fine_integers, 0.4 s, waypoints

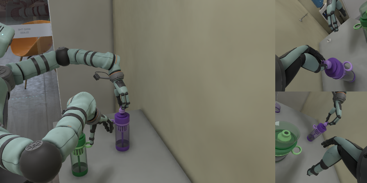R 449 -149 1006, 0 0 -100, 78 63 0, 81, tips 13 -10 103, 18 89 104, 4 90 105. L 577 20 1024, 2 -7 -100, -29 95 -8, 7, tips 12 -29 104, 17 -50 105, 3 -47 104. Base. Camera 302 -1028 1606, 28 86 -43, 95 -31 1
44864,-14933,100591,-13517,-28348,-78,8060,1298,-1000,10282,1757,8945,10409,368,8954,10496,57736,2042,102426,-4590,30974,-1193,716,1231,-2893,10423,1704,-4990,10510,329,-4748,10400,0,0,0

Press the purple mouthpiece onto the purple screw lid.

44853,-14927,100599,-13517,-28349,-72,8060,1292,-1080,10269,1762,8945,10422,376,8930,10479,57703,2038,101753,-4591,30975,-1201,0,1396,-4021,10080,1756,-4061,10219,344,-4597,10332,19,-2,-1
